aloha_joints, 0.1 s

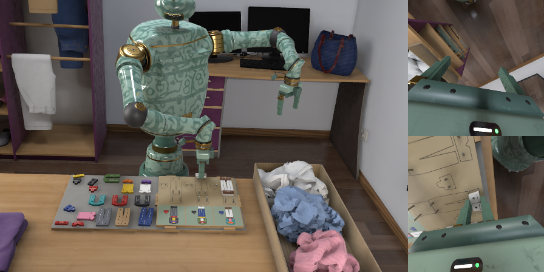R joints 71 36 -98 106 90 -90 54, 393 -143 51, 1 -1 -100, -74 67 -1, 21. L joints 106 60 -107 105 123 -98 73, 456 326 239, 0 0 -100, 0 100 0, 110. Torso joints 382. Base. Camera 1563 -1374 1042, -62 65 -43, 71 71 6
[1.858, 1.056, -1.875, 1.825, 2.153, -1.705, 1.271, 1.00, 1.232, 0.625, -1.710, 1.853, 1.568, -1.565, 0.938, 0.20, 0.382, 0.000, 0.000, 0.000]

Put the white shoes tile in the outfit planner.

[1.858, 1.056, -1.875, 1.825, 2.153, -1.705, 1.271, 1.00, 1.226, 0.624, -1.712, 1.851, 1.562, -1.561, 0.939, 0.15, 0.382, 0.000, 0.000, 0.000]
